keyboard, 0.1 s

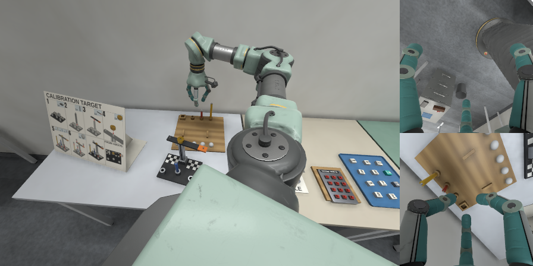R -10 442 605, 0 100 -1, -93 -1 -38, 39, tips 0 -27 147, 23 13 146, -24 14 146. L -429 216 -140, 0 100 0, 52 0 86, 142, tips 0 82 147, 71 -41 147, -71 -41 147. Base. Head -59 48. Camera 646, 0 75 66, 100 0 0

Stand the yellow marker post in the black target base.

R> d16 f7 w15 q1
